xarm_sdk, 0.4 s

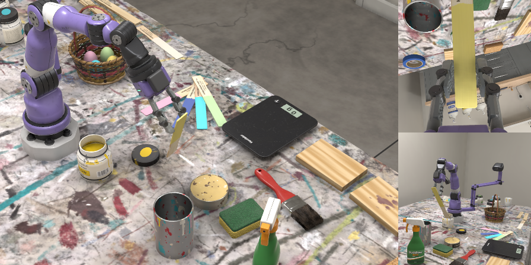R 355 -247 299, 49 -22 -85, 70 67 22, 28. Camera 461 -1284 1173, -4 75 -66, 100 6 0
arm.set_servo_cartesian([355.2, -247.3, 298.8, 165.1, 29.0, 126.4])
arm.set_gripper_position(288)

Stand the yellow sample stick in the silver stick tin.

arm.set_servo_cartesian([368.7, -325.8, 341.2, 177.5, 42.9, 135.6])
arm.set_gripper_position(11)
